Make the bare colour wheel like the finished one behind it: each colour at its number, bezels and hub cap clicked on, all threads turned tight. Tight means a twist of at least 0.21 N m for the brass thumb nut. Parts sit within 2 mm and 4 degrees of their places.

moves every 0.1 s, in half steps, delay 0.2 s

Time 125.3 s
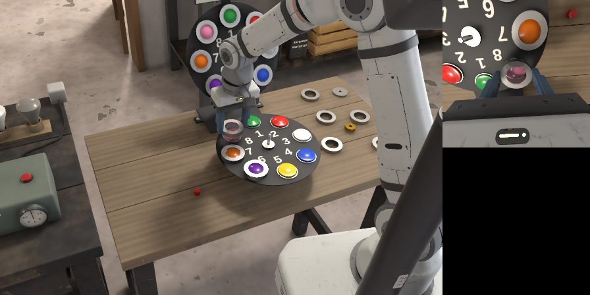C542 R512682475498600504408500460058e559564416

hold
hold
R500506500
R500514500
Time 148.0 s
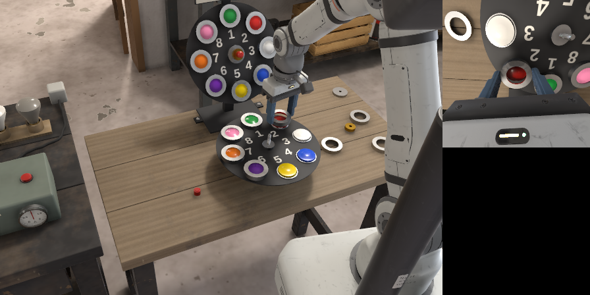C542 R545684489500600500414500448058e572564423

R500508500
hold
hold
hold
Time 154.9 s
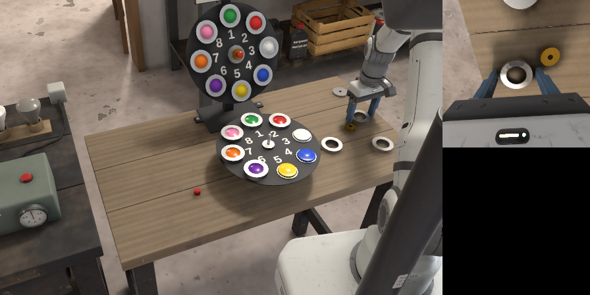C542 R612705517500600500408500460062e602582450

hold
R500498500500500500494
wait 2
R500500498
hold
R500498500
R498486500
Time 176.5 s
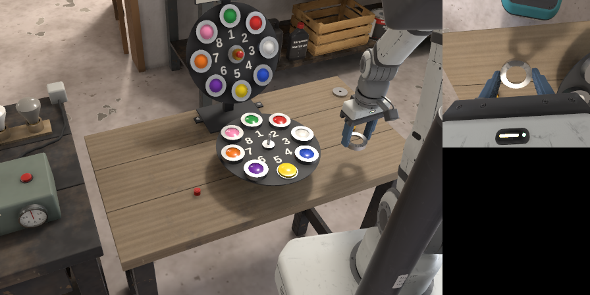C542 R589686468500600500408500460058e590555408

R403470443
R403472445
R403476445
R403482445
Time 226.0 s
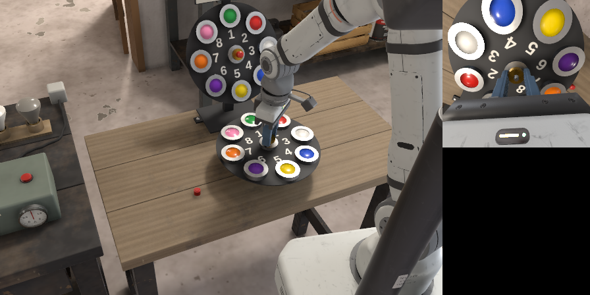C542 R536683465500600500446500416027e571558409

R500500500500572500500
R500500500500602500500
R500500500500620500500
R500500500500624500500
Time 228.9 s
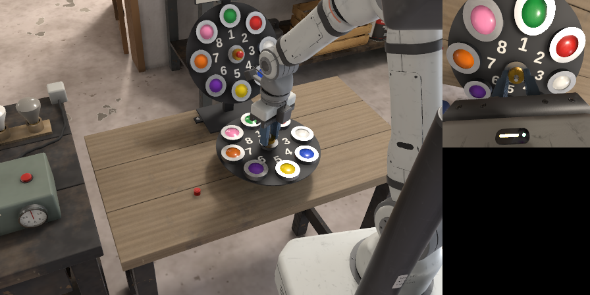C542 R536683466500600500573500568036e571558410

hold
R500500500500490500500
R500500500500474500500
R500500500500446500500
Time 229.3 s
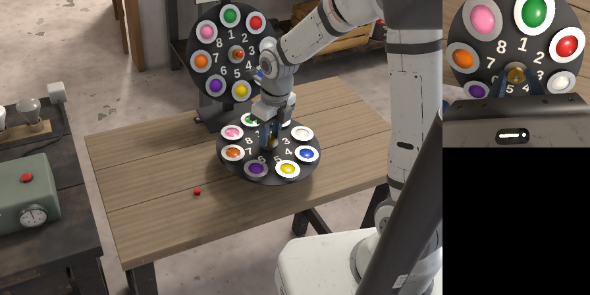C542 R536683466500600500571500570037e571558410

R500500500500414500500
R500500500500394500500
R500500500500386500500
R500500500500384500500
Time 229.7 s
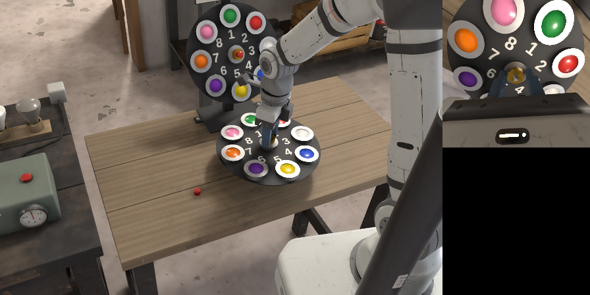C542 R536683466500600500527500596037e571558410

R500498500500382500500
R500498500500382500500
R500500498500384500500
R500500500500384500500
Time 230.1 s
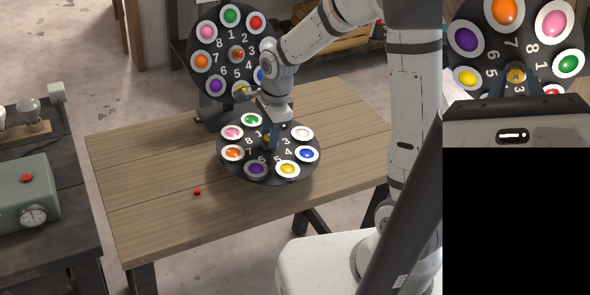C542 R536683466500600500450500586037e571558409

R500500500500384500500
R500500500500384500500
R500500500500384500500
R500500500500382500500
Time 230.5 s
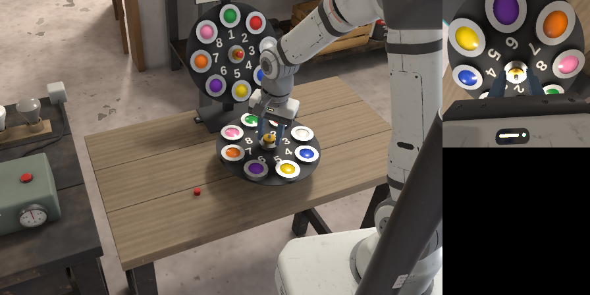C542 R536683466500600500403500524037e571558409

R500500500500382500500
R500500500500384498500
R500500500500384498500
R500498500500384500500
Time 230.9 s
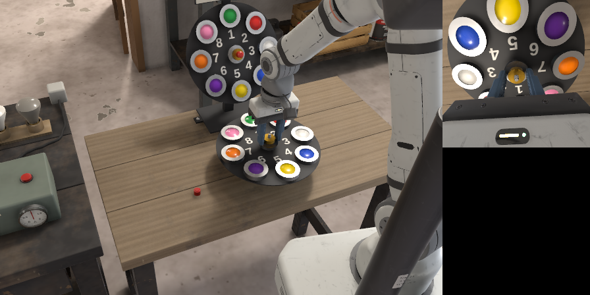C542 R536683466500600500415500447037e571558410

R500500500500384500500
R500500500500398500500
R500500498500424500500
R500498500500454500479
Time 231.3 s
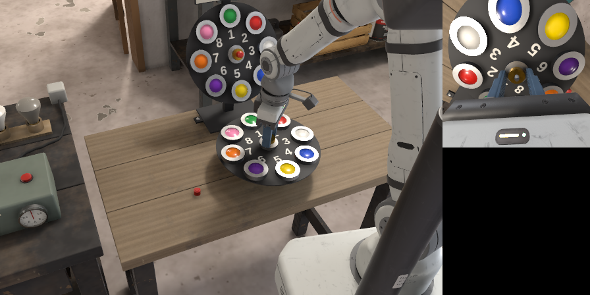C542 R536683466500600500476500403037e571558410

R502498500500478500500
R500500500
hold
hold
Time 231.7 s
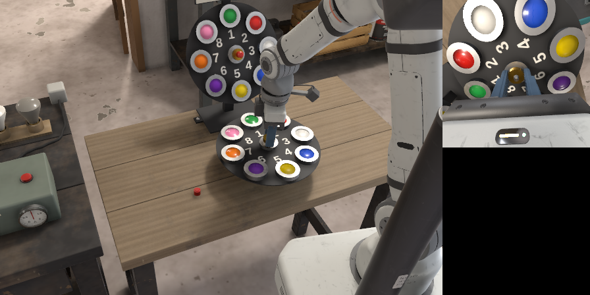C542 R536683465500600500498500400027e571558410

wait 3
R500500500500528500500
R500500500500560500500
R500500500500594500500
R500500500500614500500
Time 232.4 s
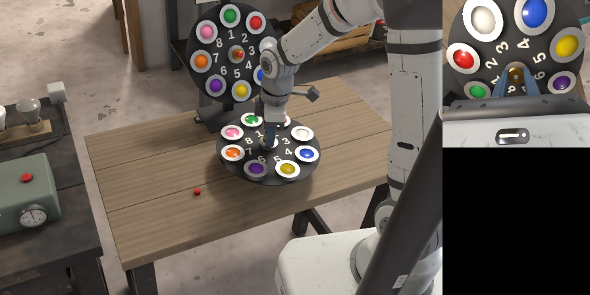C542 R536683465500600500486500401027e571558410

R500500500500624500500
R500500502500628500500
R500500502500628500500
R500500502500628500500
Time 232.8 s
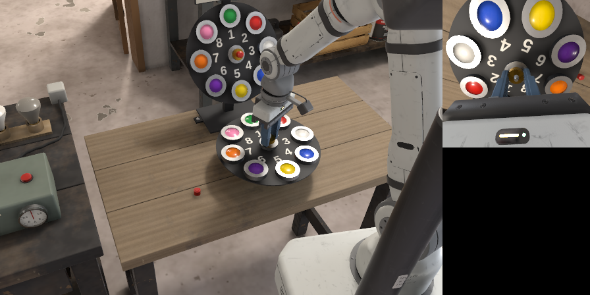C542 R536683465500600500421500439027e571558409

R500500502500626500500
R502500502500622500500
R502500502500594500500
R502500502500562500500
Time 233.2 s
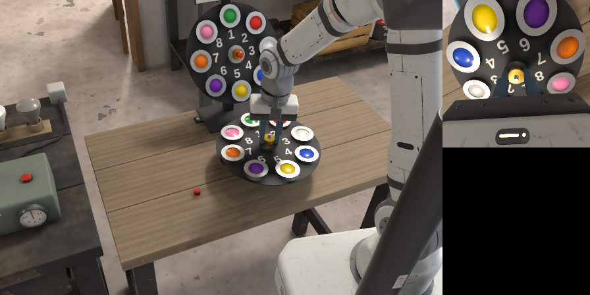C542 R536683465500600500402500522027e571558409

R502500502500542500500
R502500502500538500500
R502500502500536500500
R502500502500536500500
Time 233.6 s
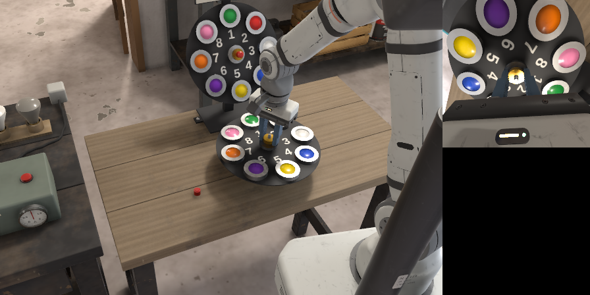C542 R536683465500600500421500561027e571558410

R502500502500538500500
R502500500500538500500
R502500500500538500500
R502500500500536500500
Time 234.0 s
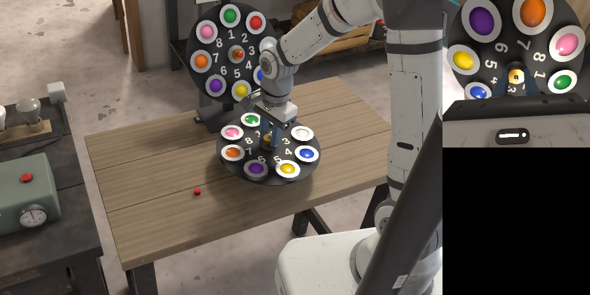C542 R536683465500600500439500579027e571558410

R502500500500536500500
R502500500500538500500
R502500500500538500500
R502500500500538500500
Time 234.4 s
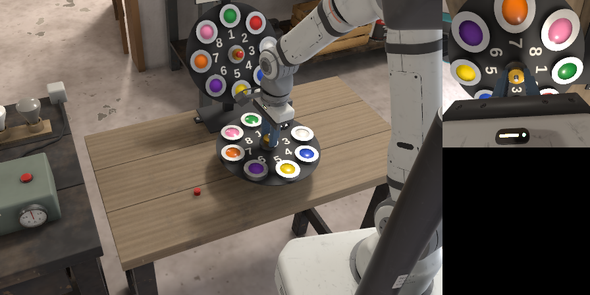C542 R536683465500600500461500592027e571558410

R502500500500538500500
R500500500500488500500
hold
hold
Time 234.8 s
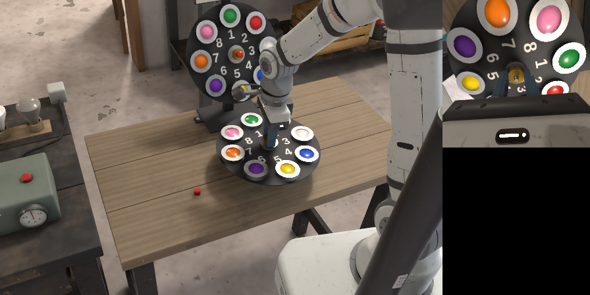C542 R536683465500600500484500599027e571558410

hold
hold
R500500500500508500500
R500500500500516500500
R500500500500516500500
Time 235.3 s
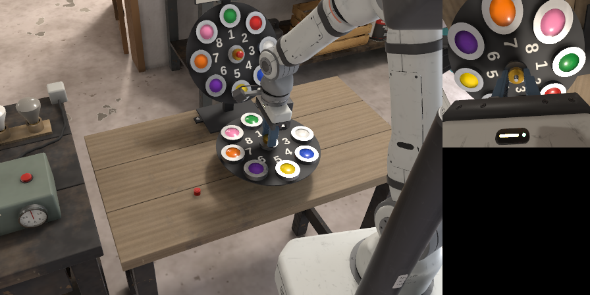C542 R536683465500600500472500596027e571558410

hold
hold
R500500500500504500510
hold
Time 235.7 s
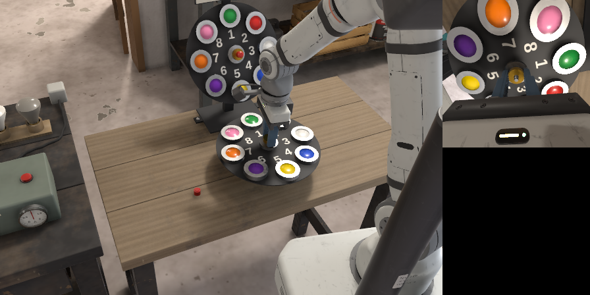C542 R536683465500600500478500598027e571558410

hold
hold
R500498500
R492492499
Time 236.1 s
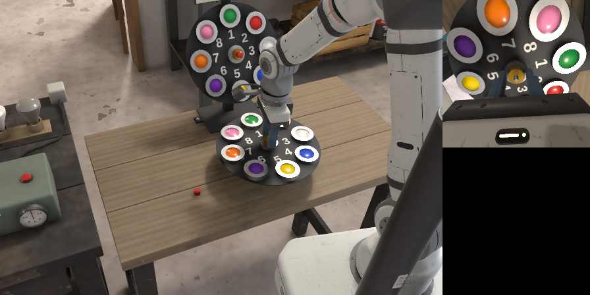C542 R536683465500600500479500598037e571558410

R482486497500498500500
R457484492500486500500
R434484484500470500500
R416488478500450500500
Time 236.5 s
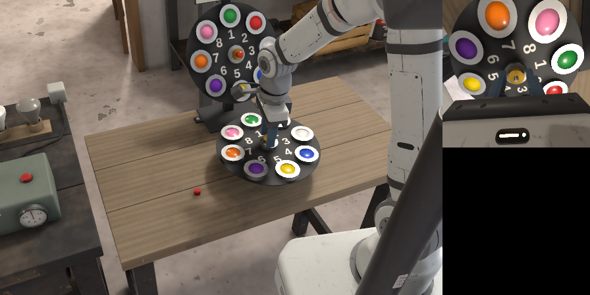C542 R533682465500600500479500598037e570558409

R413492471500432500494
R418498468500424500500
R426500465500422500500
R433502464500422502500
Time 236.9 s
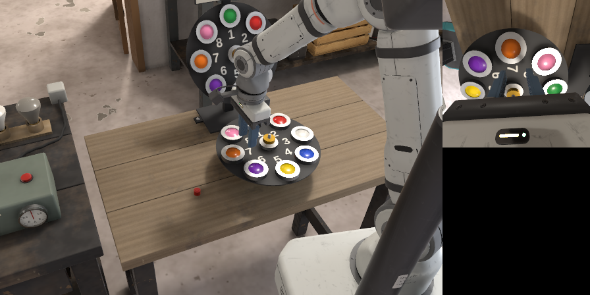C542 R517679460500600500444500583033e563560407

R439504463500420502500
R441510459500420500500
R444518457500422500500
R448532456498422500500
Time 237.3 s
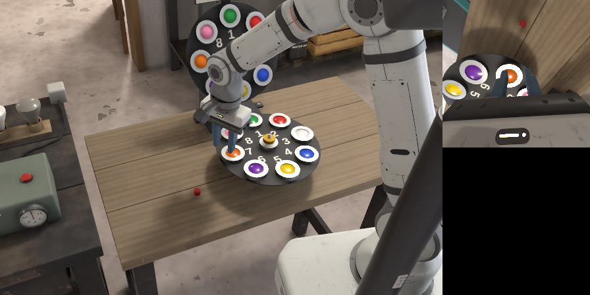C542 R504680453500600501409500542031e557561406

R454542457498424500500
R461556460500428500500
R470564469500436502500
R483562479500452502500
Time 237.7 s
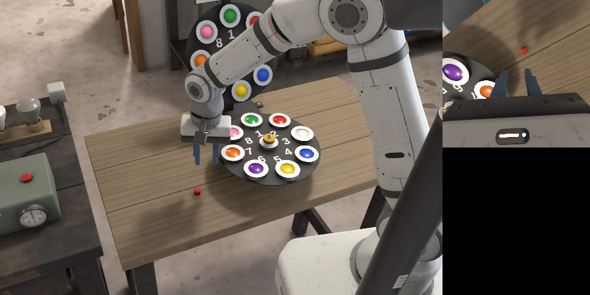C542 R494687444501600500401501490031e548565405

R491554491500470500500
R497538495500484500500
R498524498
R500510498
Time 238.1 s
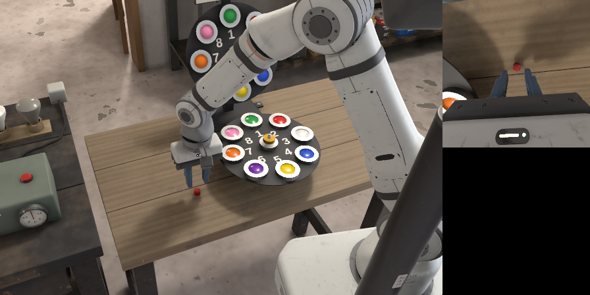C542 R490699440500600500408500461031e541570408

hold
R500500500
hold
hold
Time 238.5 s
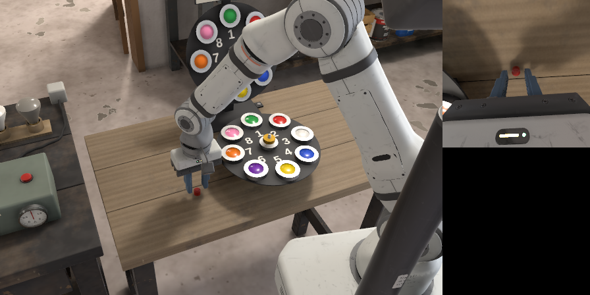C542 R490701440500600500409500459031e541570408

R500506500
R502514502
R502518502
R500516502
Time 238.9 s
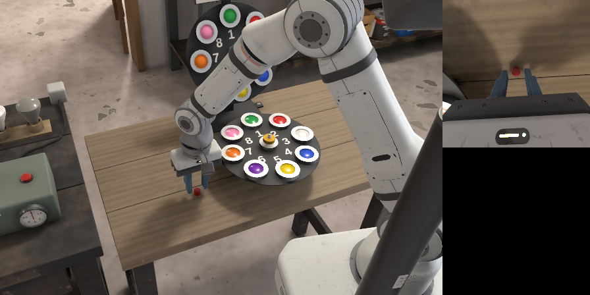C542 R490702440500600500409500460031e540571409

R500512500
R500508500
hold
hold
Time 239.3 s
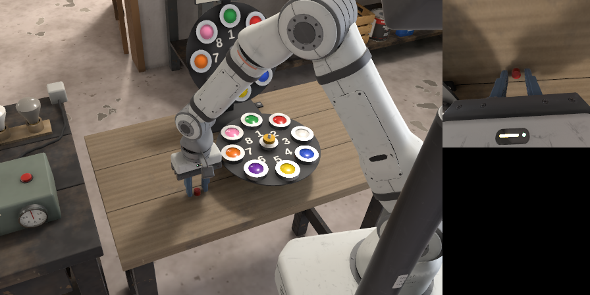C542 R490705441500600500409500460031e538572410

R500500500500500500481
hold
hold
hold
hold
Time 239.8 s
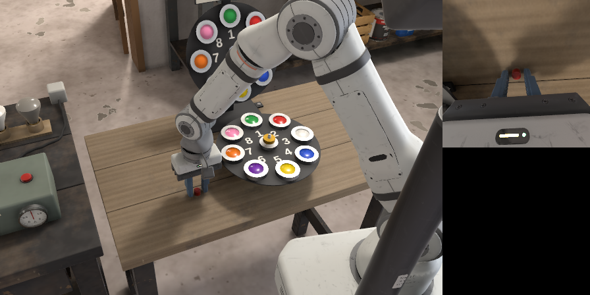C542 R490705441500600500409500460019e538572410

hold
hold
R500498498500500500495
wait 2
R500500500
hold
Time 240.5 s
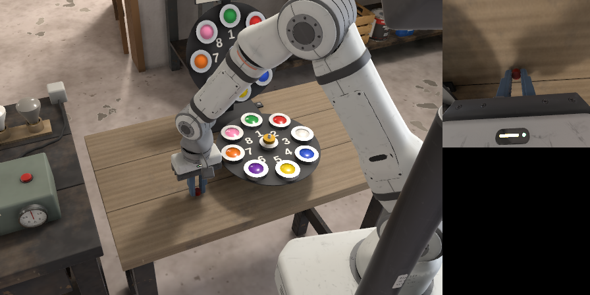C542 R490705440500600500409500460016e538572410

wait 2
R500490500
R502476500
R506450503
R511430506
R524414514
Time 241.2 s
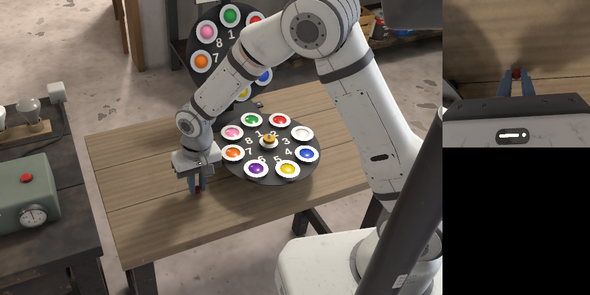C542 R491701441500600500409500460016e541570408

R539410522
R558416533
R571430539
R582448545
